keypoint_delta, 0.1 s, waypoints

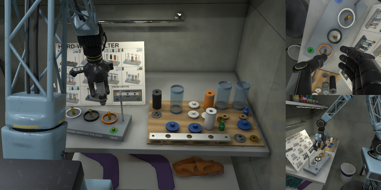R -192 638 900, 1 100 6, -28 -5 96, 37, tips 0 -31 176, 30 28 178, 0 30 178, -30 29 178. Base. Camera 780, -2 58 82, 100 3 0

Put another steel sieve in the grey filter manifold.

R547460513473499499539501489t500499500i500499500m500500500r500501500 B500500500
